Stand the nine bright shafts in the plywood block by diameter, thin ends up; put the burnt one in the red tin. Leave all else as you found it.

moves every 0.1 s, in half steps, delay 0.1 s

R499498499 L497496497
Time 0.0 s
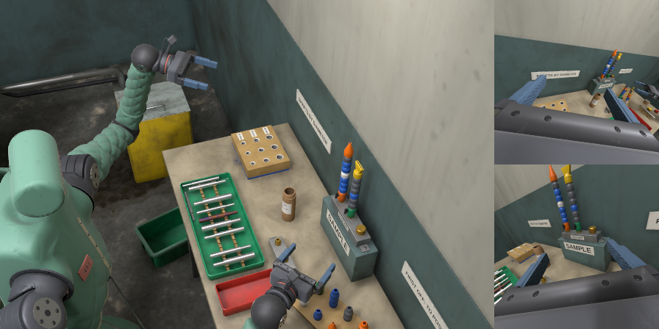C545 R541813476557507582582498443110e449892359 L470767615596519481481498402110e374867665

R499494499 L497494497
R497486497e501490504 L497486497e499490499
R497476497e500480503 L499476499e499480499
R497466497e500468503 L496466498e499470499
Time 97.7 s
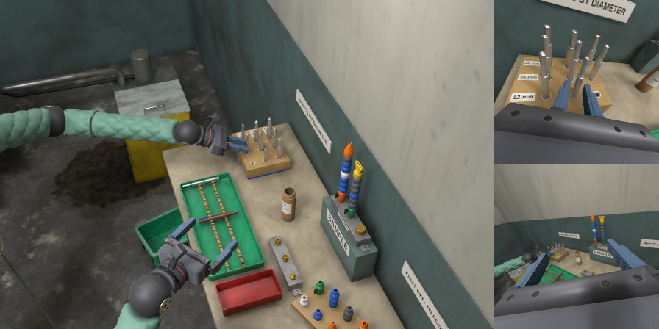C545 R479758454556507582583498444110e387837337 L496844616594535504504500400024e318828632

R489524550495494491460 L443476500499496501500e461514495
R485538573491488484460 L419466503498492504540
R480550591487480474460 L402458511497486511540
R480556600482474468460 L393454522494478517540e434478517
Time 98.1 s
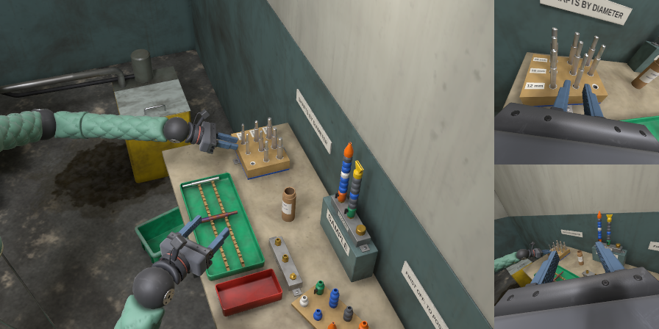C545 R477764465552507585585491448069e389839341 L484840616593536506507499400024e308829632

R480560602479472465470 L388448532492474521540e435468521
R480558600480472464500 L393448538492474521540e442464520
R481560601480472464500 L396444543493474520526e447462519
R480560600478472464500 L400446548493474520500e454466515
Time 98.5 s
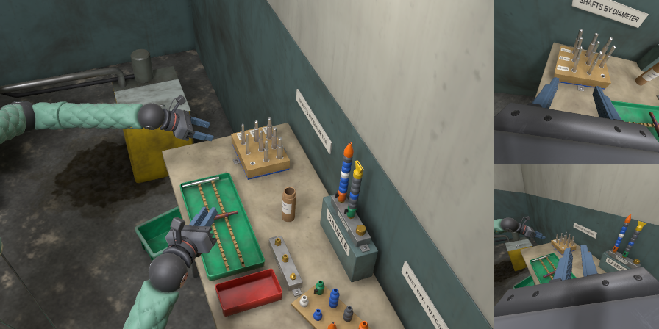C545 R473778488536508593587462469018e394837346 L461830623585549520525496403076e292823636

R478562598478472464500 L413454541494478517500e464474508
R480562600479472465500 L431460531495484513500
R480562600479472465500 L457474518498490507500
R480564600478470464500 L477486507
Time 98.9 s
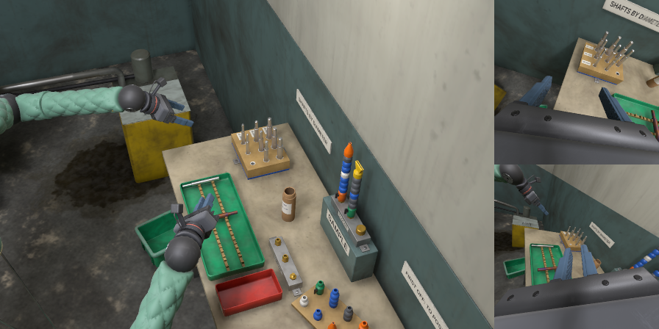C545 R469794514517518597575434499018e405832360 L441819632574561530541496409090e280818637

R480564600479470462500 L491492502
R481562595480472464500 L494494500
R480564597478472464500
R478562598478472464500
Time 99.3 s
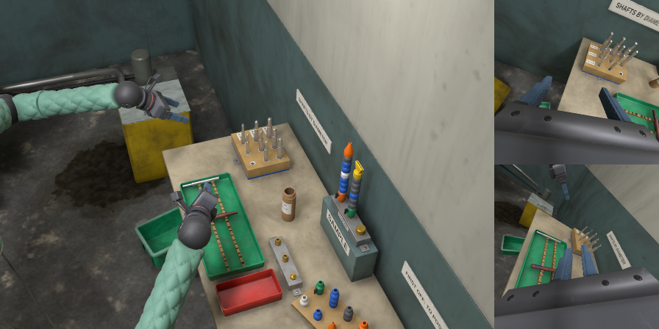C545 R465809537502530595551418525018e413828377 L439818633573561531542496409090e279818637

R481564595478474464500
R481566595479472462500
R483566594480472464500e521476606
R484566593479474465500e516474610
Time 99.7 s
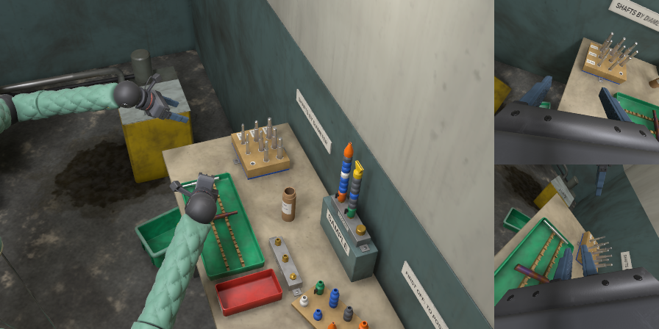C545 R461824559493546588518413547018e419822397 L439818633573561531542496409090e279818637

R484566593478474464500e515470614
R486564586480476467500
R487558574487482477500
R489550559492490485500
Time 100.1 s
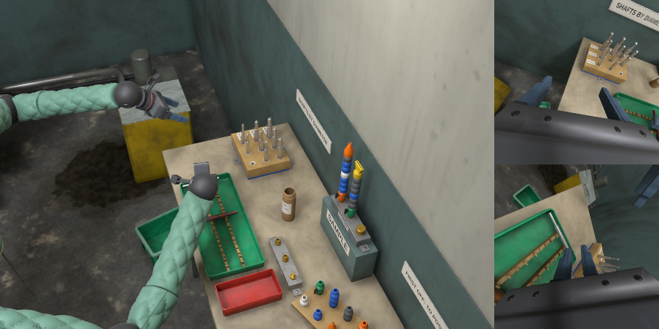C545 R459840579490561579487421559018e421817419 L439818633573561531542496409090e279818637

R494534532496496493500
R497514511
R499504501499500499500
R497500500
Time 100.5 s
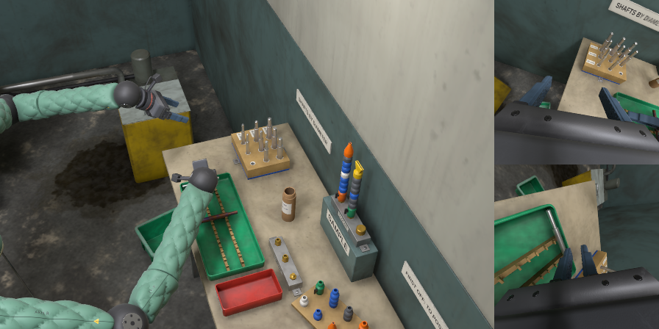C545 R458847586490563577481423561018e420817424 L439818633573561531542496409090e279818637

hold
hold
hold
hold
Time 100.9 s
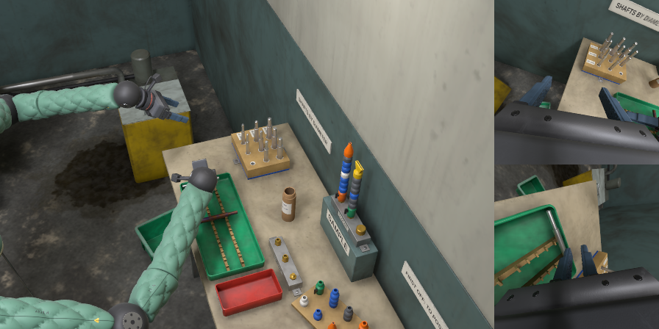C545 R457847586490564576481424562018e420817425 L439818633573561531542496409090e279818637

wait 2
R497494497
R496494496 L500494497
R496494496
hold
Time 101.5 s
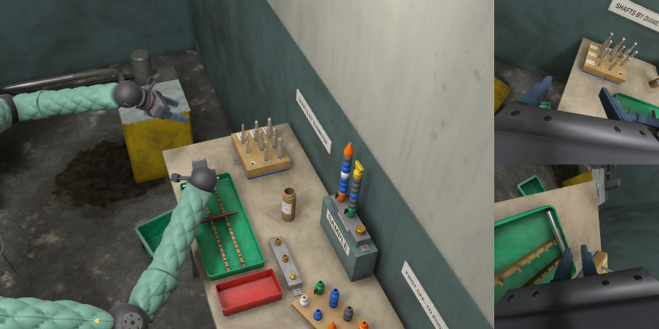C545 R457847586490564576481424561018e420817424 L440818633573561531542496409090e280818637

hold
R497504506
R495512513
R494516514
